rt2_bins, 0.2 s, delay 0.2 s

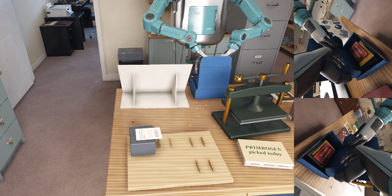R 472 -73 170, 31 -16 -94, 13 98 -13, 37, tips 15 18 125, 21 69 126, 4 70 125. L 469 78 170, 30 18 -94, -18 98 13, 36, tips 15 -18 125, 21 -69 126, 4 -70 125. Base. Camera 1692 -473 755, -85 4 -53, 5 100 -1

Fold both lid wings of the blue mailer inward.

0 128 128 128 128 128 128 182 128 128 128 128 125 128 128 126 128 128 128 128 128 128 128 186 128 128 128 128 131 128 128 130 128 128 128 128
